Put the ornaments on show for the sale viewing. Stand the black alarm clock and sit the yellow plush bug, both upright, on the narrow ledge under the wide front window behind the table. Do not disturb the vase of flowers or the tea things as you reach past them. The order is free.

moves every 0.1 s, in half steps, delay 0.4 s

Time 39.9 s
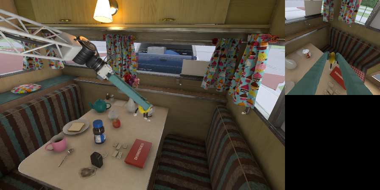C523 R506589427568571520529499404037e391495288

R556486596502476491500
R554486595501476489500
R554490595501476489500
R556494594499476490500
R556496596499476490500
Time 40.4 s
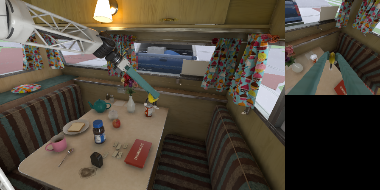C523 R519585449563570533547499412037e396493301

R556498596499476490500
R554500595499476490500
R554506595499478490500
R554510595499478490500
R556514594497476490500
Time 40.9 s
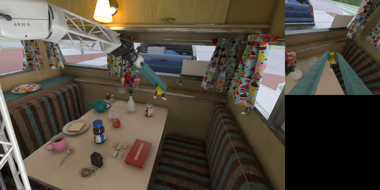C523 R534582475559567545565493424037e406494319

R556514594497476490500
R554518595497480490500
R553520591499484490500
R547522586500488492500
R543522577501492496500
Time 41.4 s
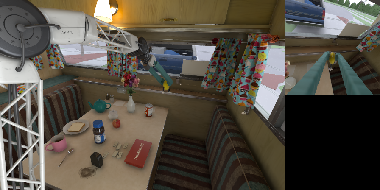C523 R551583503553565555580484442037e424499343

R535520565
R528516548503498497500
R517510532
R509508518
R503502510
